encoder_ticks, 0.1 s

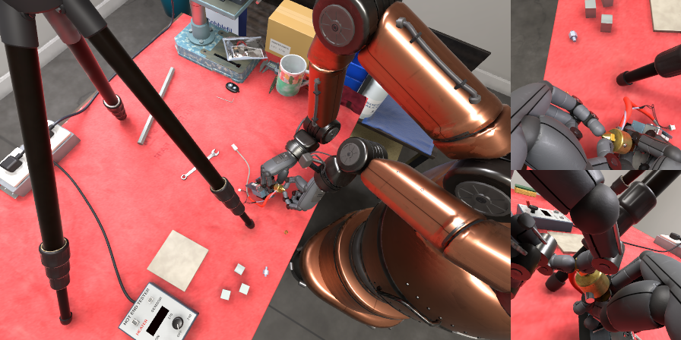R joints 106 47 0 125 -81 -69 26, 122 -477 814, 58 19 -79, 61 -74 28, 0, tips 12 45 101, 18 34 102, 4 30 97, -8 37 47. L joints -56 97 48 77 75 -63 11, 115 -447 857, -11 -72 -68, -74 -40 54, 2, tips 15 -26 91, 16 -43 92, 6 -38 53, -8 -36 47. Torso joints 141. Camera 358 -435 1466, -38 -15 -91, -49 87 6
3252,2586,2051,3475,1129,1264,2339,0,12,45,101,18,34,102,4,30,97,-8,37,47,1406,3154,2593,2930,2898,1332,2176,2,15,-26,91,16,-43,92,6,-38,53,-8,-36,47,141

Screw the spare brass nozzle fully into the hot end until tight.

3253,2587,2050,3474,1126,1262,2341,0,18,65,87,10,16,90,4,26,95,-8,36,47,1379,3117,2497,3010,2730,1373,2134,0,15,-36,86,19,-32,84,6,-38,53,-8,-36,48,141
